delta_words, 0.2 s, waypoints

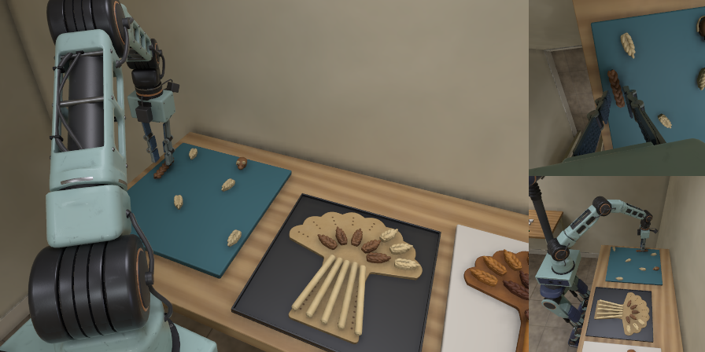R -284 608 905, -1 100 1, 96 1 -28, 29. Base. Camera 674, -1 60 80, 100 1 0

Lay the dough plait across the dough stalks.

R down 16
